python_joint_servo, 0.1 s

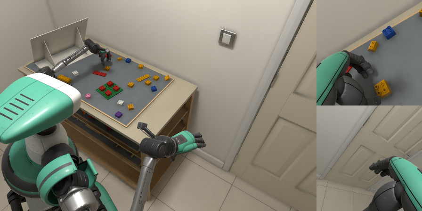R joints 136 92 -83 122 -96 79 -149, 469 -356 330, 27 0 -96, 96 1 27, 96, tips 15 -12 123, 21 106 124, 4 106 125, -13 107 122, -28 104 102. L joints 62 67 -33 66 54 -67 24, 593 616 74, -1 0 -100, -84 -55 0, 43, tips 15 -18 124, 23 -76 126, 6 -76 125, -10 -40 66, -21 -39 60. Torso joints 173. Base. Camera 100 -685 1071, 41 55 -73, 82 -57 2
right.servo_j([2.367, 1.598, -1.450, 2.131, -1.675, 1.373, -2.609])
right.gripper.move(0.096)
right.move_thumb(0.015, -0.012, 0.123)
right.move_index(0.021, 0.106, 0.124)
right.move_middle(0.004, 0.106, 0.125)
right.move_ring(-0.013, 0.107, 0.122)
right.move_little(-0.028, 0.104, 0.102)
left.servo_j([1.084, 1.173, -0.576, 1.153, 0.942, -1.165, 0.421])
left.gripper.move(0.043)
left.move_thumb(0.015, -0.018, 0.124)
left.move_index(0.023, -0.076, 0.126)
left.move_middle(0.006, -0.076, 0.125)
left.move_ring(-0.010, -0.040, 0.066)
left.move_little(-0.021, -0.039, 0.060)
torso.move(0.173)
base.move(0.000, 0.000, 0.000)

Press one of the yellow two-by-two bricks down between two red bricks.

left.servo_j([1.041, 1.168, -0.578, 1.147, 0.942, -1.120, 0.433])
left.move_index(0.023, -0.075, 0.126)
left.move_middle(0.006, -0.075, 0.125)
left.move_ring(-0.010, -0.040, 0.065)
